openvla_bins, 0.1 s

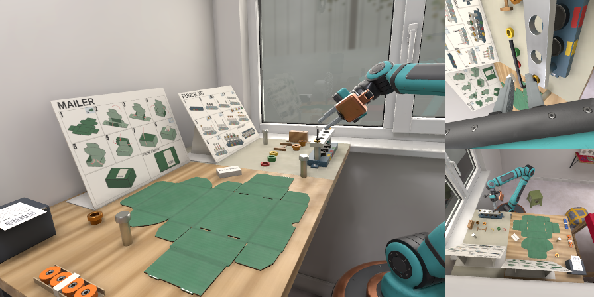R 349 -85 938, -71 61 35, 64 77 -3, 20. Camera 331, -7 -96 -27

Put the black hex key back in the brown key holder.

128 128 128 129 127 131 47
